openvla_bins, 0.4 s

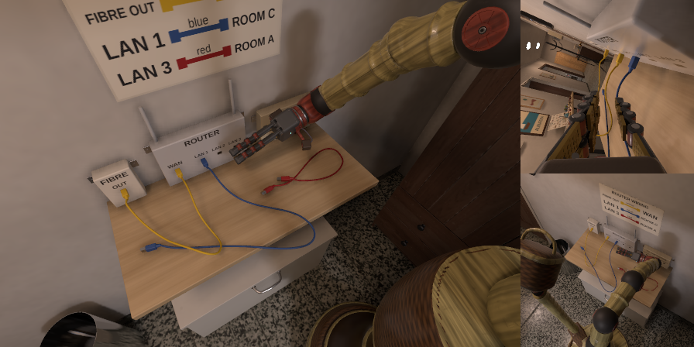R -55 -50 689, -83 56 -5, 4 16 99, 25. Camera 624, -1 -62 -78

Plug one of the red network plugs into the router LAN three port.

154 127 118 170 113 94 48
